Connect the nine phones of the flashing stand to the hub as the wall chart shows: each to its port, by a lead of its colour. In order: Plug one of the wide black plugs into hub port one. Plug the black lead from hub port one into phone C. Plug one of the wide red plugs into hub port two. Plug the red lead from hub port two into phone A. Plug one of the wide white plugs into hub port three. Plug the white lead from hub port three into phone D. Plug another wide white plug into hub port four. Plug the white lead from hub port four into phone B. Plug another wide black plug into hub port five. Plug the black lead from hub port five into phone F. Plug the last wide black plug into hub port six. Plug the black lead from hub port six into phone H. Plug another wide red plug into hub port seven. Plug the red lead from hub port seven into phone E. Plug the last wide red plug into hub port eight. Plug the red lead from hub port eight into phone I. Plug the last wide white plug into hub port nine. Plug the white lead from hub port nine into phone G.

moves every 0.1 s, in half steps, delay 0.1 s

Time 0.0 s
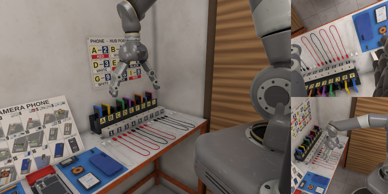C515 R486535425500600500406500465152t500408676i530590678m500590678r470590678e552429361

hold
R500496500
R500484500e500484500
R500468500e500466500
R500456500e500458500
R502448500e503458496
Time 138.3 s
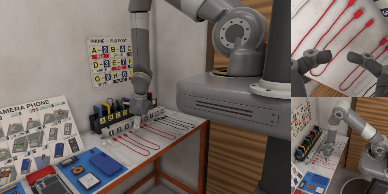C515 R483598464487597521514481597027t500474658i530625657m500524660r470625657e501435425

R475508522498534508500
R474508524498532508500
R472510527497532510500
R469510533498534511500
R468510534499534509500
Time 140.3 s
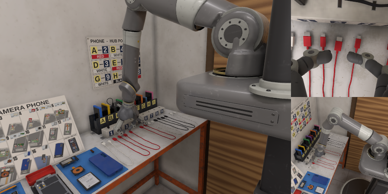C515 R467610480486596524571493570027t500474658i530625657m500524660r470625657e496451434

hold
hold
R501504498
R502508497499500502500
R503516495496498502500
R505522496495498504500
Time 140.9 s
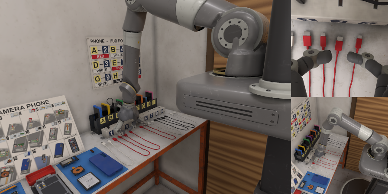C515 R467611480485596524571494570027t500474658i530625657m500524660r470625657e496452435

R504522498
R501520498
R501516498499500502500
R501512498
hold
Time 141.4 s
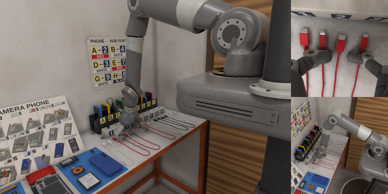C515 R468617479483596521571497571027t500474658i530625657m500524660r470625657e498456440

R500502500
hold
hold
Rt500506501m500495500
hold
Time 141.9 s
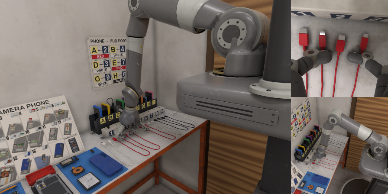C515 R467617479483596521571497571027t500474657i530625657m500524660r470625657e498457440

Rt500506500m500495500
Rm500495500
Rt500503500m500495500
Rm500495500
Rt500497500m500495500
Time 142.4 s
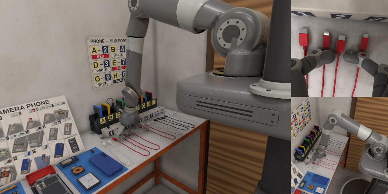C515 R467617479483596521571497571013t500480658i530625657m500516660r470625657e498457440

Rm500495500
Rm500495500
Rm500495500
Rm500495500
Rm500495500
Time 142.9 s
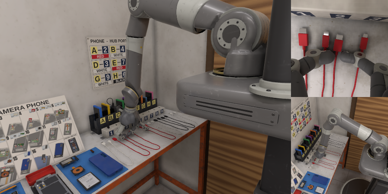C515 R468617479483596521571497571008t500478657i530625657m500510660r470625657e498457440

Rt500506499i500498502m500494496r500498502
Rt500512496i500493506m500487491r500495505
Rt500517493m500481486r500493506
Ri500492506m500483489r500492507
Rt500512494i500492506r500492506
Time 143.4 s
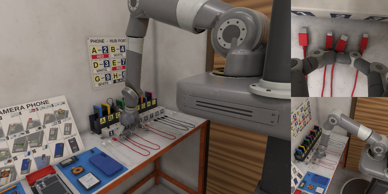C515 R468617479483596521571497571000t500484656i530619662m500501656r470623659e498457440

Rt500513493i500492506m500483490r500492506
Ri500492505r500492507
Ri500492505
Rt500514493i500492505m500482489r500492506
Ri500512491r500506495
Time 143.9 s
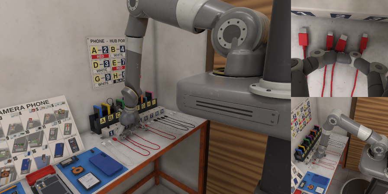C515 R468617479484596522571496571000t500485657i530607670m500502657r470621661e497457439

Ri500513491
Rr500508493
Rt500513492i500510492
Ri500508493r500503497
Ri500507494r500499500
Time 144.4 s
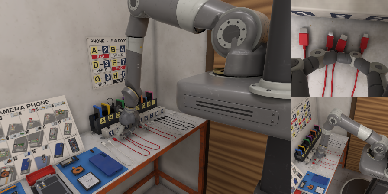C515 R467617479483596521571497571000t500485658i530621660m500502658r470627654e498457440

hold
Rr500499501
hold
Rr500500501
hold
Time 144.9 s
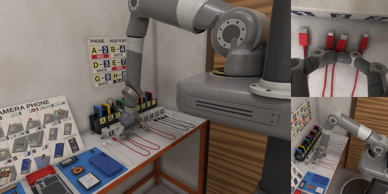C515 R467617479483596521571497571000t500485658i530627655m500502658r470627655e498457440

hold
R500494500r500501499
R500486500
R499476502
R500470500
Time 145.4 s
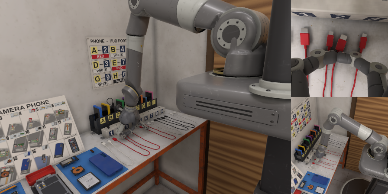C515 R468615479483596521571497571000t500485658i530627655m500502658r470627655e499455440

R500464500
R500464500
R500478500
R500494500
hold
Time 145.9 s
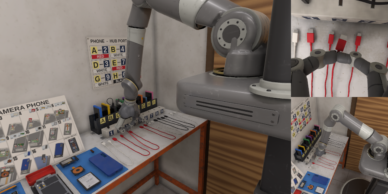C515 R468607479483596521571497571000t500485658i530627655m500502658r470627655e501448438

hold
hold
R500496500t500501500i500498502m500502499r500498502
R500492500t500491500m500522502
R500486500t500486502m500524502
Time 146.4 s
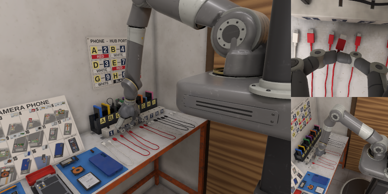C515 R467607479483596521571497571000t500485658i530626656m500504658r470626655e501448438

R500480500t500489501m500519502
R500476500t500494500m500508501
R500472500t500498499m500501500
R500474500
R500478500
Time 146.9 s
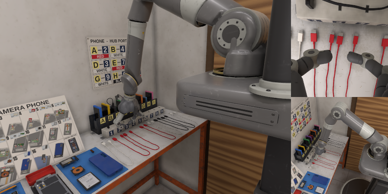C515 R467600479482596521571497571027t500474658i530625657m500525660r470625657e503443436

R500484500
R500490500
hold
hold
hold
R507496492
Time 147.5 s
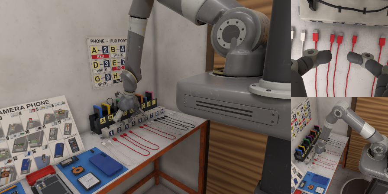C515 R467597479483596521571497571027t500474658i530625657m500524660r470625657e505440435

R514490485501498498500
R521486477504496498500
R524486472504496498500
R519492481502496497500
R510504492503494495500
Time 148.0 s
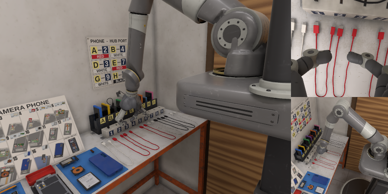C515 R472595474483596523569495572027t500474658i530625657m500524660r470625657e505436431

R495520509505494496500
R480534521505494496500
R474542528
R476544528501498498500
R487540518
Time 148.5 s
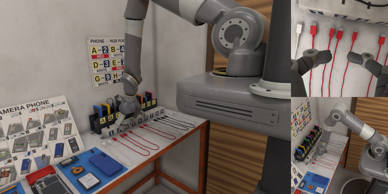C515 R469601477485596525565490576027t500474658i530625657m500524660r470625657e498443431

R492534509
R496524502
R499514502
R502506501
hold
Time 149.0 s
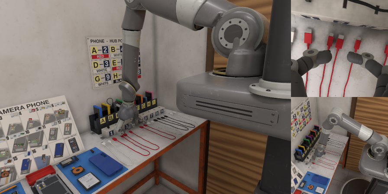C515 R467610480486596525564490576027t500474658i530625657m500524660r470625657e495451434

R501500498
hold
hold
R500504500
R500510500
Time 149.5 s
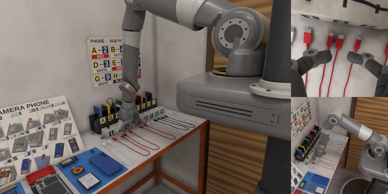C515 R467610480486596525564490576027t500474658i530625657m500524660r470625657e495451434

R500518500
R500522500
R501522498
R500520500
R500516500
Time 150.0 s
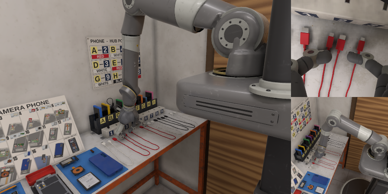C515 R467615480486596525564490576027t500474658i530625657m500524660r470625657e494455435

R500510500
hold
hold
Rt500504501m500496500
Rm500495500
Rt500504501m500495500
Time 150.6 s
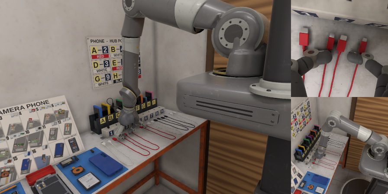C515 R467617480485596525564490576026t500475657i530625657m500524660r470625657e494457435

Rt500503501m500495500
Rm500495500
Rt500502501m500495500
Rt500503501m500495500
Rt500503501m500495500
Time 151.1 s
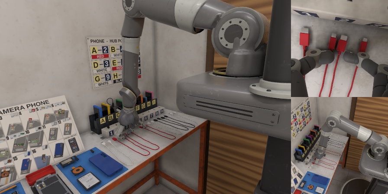C515 R467616480485596525564490576014t500479657i530625657m500516660r470625657e493457435

Rt500504501m500495500
Rt500501500m500495500
Rt500503499i500499501m500495497r500499501
Rt500508496i500495504m500487492r500495504
Rt500513493i500493506m500481487r500492507
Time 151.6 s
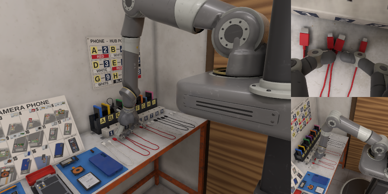C515 R467617480485596525564490576005t500481657i530625657m500510660r470625657e493457435

Rt500513493i500493506m500482488r500492507
Rt500511495i500492506m500485491r500492506
Rt500502503i500506495m500500505r500506495
Rt500502503
Rt500503502m500498503
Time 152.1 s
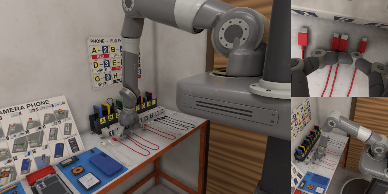C515 R467617480486596525565490576000t500487656i530616664m500504657r470616665e493457435

Rt500505501
Rt500505500
Ri500503497r500504496
Rt500504499
Rt500504499r500504496
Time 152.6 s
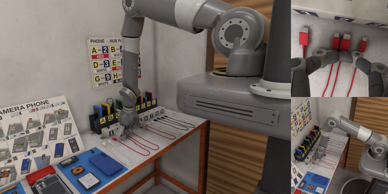C515 R467616480485596525564490576000t500488659i530625656m500507662r470624658e493457435

Ri500503497r500505496
hold
Rr500502498
hold
Rr500499501
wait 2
R501498503
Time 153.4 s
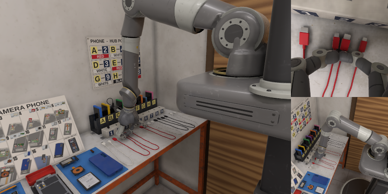C515 R467616480486596525564490576000t500488659i530626655m500507662r470626655e493457435

R501490503
R502480501
R500470500
R500464500
R500464500
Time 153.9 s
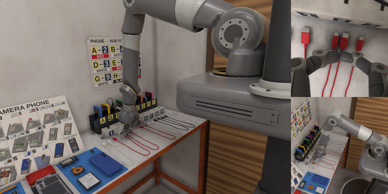C515 R467612480486596525565490576000t500488659i530626655m500507662r470626655e495453434

R500478500
R500492500
hold
hold
R500492500
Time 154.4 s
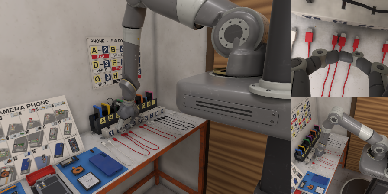C515 R467607480486596525564490576000t500488659i530626655m500507662r470626655e496448433

R500480500
R500464500
R500452500
R500442500
R503440499501496498500
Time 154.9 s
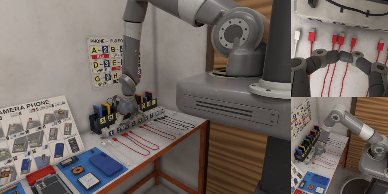C515 R467600480485596525564490576000t500488659i530626655m500507662r470626655e499442431

R507450497504490498500
R509464493505484499500
R512482491510476499500
R515496490511470497500
R516502489511468497500
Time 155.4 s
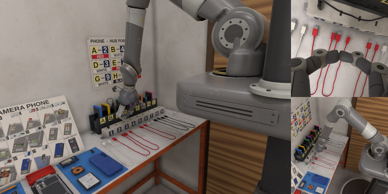C515 R469588479483594528554485583000t500488659i530626655m500507662r470626655e503432425

R519504488514466497500
R521504489515466498500e478502478
R519504488515468495500e473506475
R517506487515468495500e474508477
R518504490516468496500
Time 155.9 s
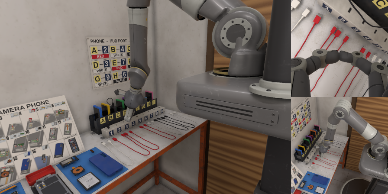C515 R474588475476591534524472593000t500488659i530626655m500507662r470626655e500432421

R518504490516470496500
R519504488517470494500
R519506488519468492500
R519506488517470494500
R519506488517470494500
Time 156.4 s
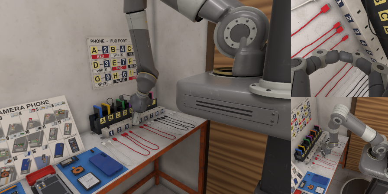C515 R479590472469587540493456590000t500488659i530626655m500507662r470626655e492436415

R518504490519470492500
R519504488520472491500
R519504488520472491500
R519506488521470492500e466540479
R518506490520472493500e467542480
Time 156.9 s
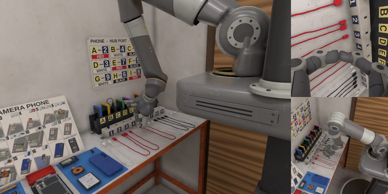C515 R484591469464582545465443574000t500488659i530626655m500507662r470626655e484443409

R518506490521472492500e469542481
R519506488521472492500e470544484
R521504489522474490500
R519506488522474490500
R518506490522474490500
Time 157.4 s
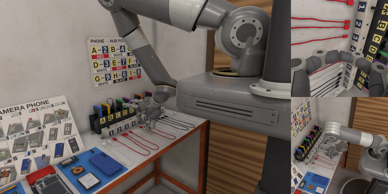C515 R489592466457575550442435549000t500488659i530626655m500507662r470626655e476455404

R520506491522474490500
R519506488522474490500
R519504488523474488500
R518504490525476489500
R518506490525476489500e483558490
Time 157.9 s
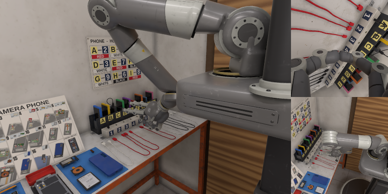C515 R494593463452569554426435517000t500488659i530626655m500507662r470626655e470469402

R519506488525476489500e484562488
R519506488525478489500e490558497
R518506490526478488500e491554495
R518506490526478488500e494558494
R519506488526478488500
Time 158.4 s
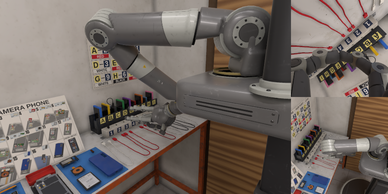C515 R499594460446561558419444484000t500488659i530626655m500507662r470626655e467485399

R519506488526480488500
R518504490526480488500
R518506490529480487500
R518506490529480487500
R520506491527482486500
